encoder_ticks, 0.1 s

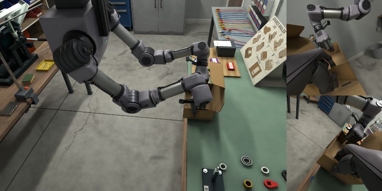R joints 27 -12 92 22 -110 -71, 520 -107 886, 2 -8 -100, 10 99 -8, 4, tips 13 44 125, 22 63 124, 5 62 123, -12 44 55, -28 41 51. L joints 36 -3 71 52 -106 -71, 543 81 878, -14 -25 -96, 1 97 -25, 0, tips 15 -36 108, 21 -50 109, 5 -45 63, -12 -43 56, -28 -40 51. Torso joints 463. Base. Camera 367 -829 1660, -10 73 -67, 99 9 -5
2350,1906,3093,2295,800,1242,4,13,44,125,22,63,124,5,62,123,-12,44,55,-28,41,51,2454,2008,2858,2635,842,1239,0,15,-36,108,21,-50,109,5,-45,63,-12,-43,56,-28,-40,51,463,0,0,2048

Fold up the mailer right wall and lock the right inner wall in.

2318,1935,3133,2373,831,1258,0,19,77,110,22,59,122,5,57,120,-12,43,56,-28,41,51,2450,2009,2863,2638,841,1242,0,18,-43,105,21,-43,105,5,-44,63,-12,-43,56,-28,-40,50,463,0,0,2048
